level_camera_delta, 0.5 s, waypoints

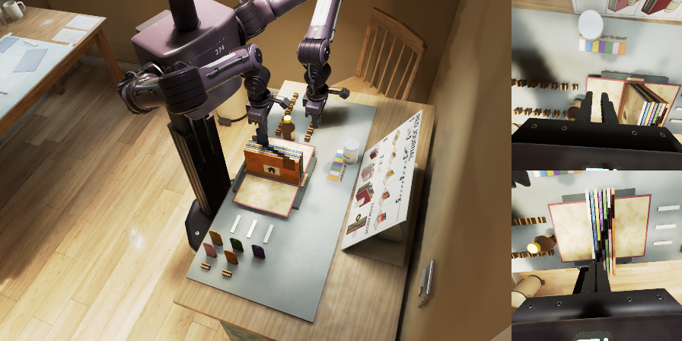R -73 947 905, 0 100 0, -37 0 -93, 1. L 106 987 956, 0 100 0, -37 0 -93, 14. Base. Camera 1185, -8 79 61, 99 10 0

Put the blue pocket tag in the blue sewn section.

R499511500500500500499 L500500501500500500500 B500500500
